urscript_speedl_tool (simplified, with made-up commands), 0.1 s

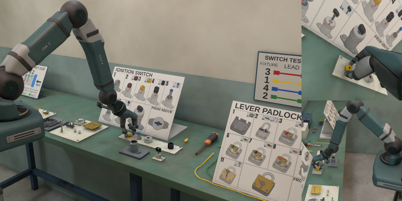R -103 625 1390, 1 100 -1, 75 0 66, 10, tips 15 30 125, 15 67 126, 6 43 74. Camera 650, 0 32 95, 100 1 0

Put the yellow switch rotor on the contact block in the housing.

speedl(in_tool([-0.005, -0.002, -0.020, 0.00, 0.00, 0.00]), a=5)
rq_move(255)
set_thumb([0.005, 0.011, 0.000])
set_index([0.005, -0.015, -0.004])
set_middle([0.000, -0.005, -0.010])
